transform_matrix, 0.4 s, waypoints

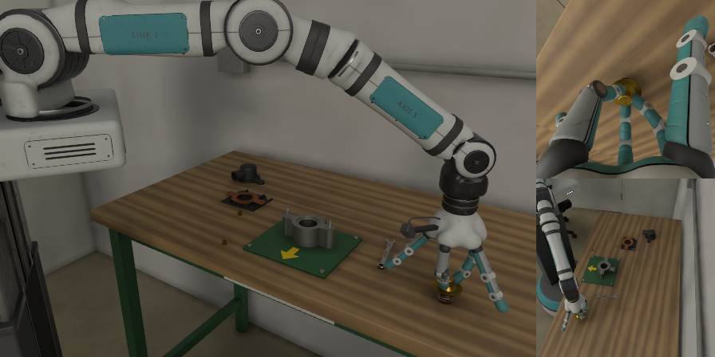R 718 -264 52, 1 0 -100, 87 50 1, 16, tips 0 -15 146, 104 -34 137, 9 13 146, -11 14 146, -104 -34 137. Base. Camera 159 -820 546, 31 88 -37, 94 -34 -1
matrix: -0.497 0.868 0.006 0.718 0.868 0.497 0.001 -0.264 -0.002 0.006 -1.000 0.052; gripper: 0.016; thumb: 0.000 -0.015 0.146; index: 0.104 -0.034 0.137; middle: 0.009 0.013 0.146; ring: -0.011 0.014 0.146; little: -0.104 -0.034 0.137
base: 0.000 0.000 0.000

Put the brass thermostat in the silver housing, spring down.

matrix: -0.497 0.868 0.006 0.717 0.868 0.497 0.001 -0.263 -0.002 0.006 -1.000 0.097; gripper: 0.001; thumb: 0.000 0.001 0.137; index: 0.100 -0.032 0.139; middle: 0.001 0.001 0.138; ring: -0.003 0.004 0.139; little: -0.100 -0.032 0.139
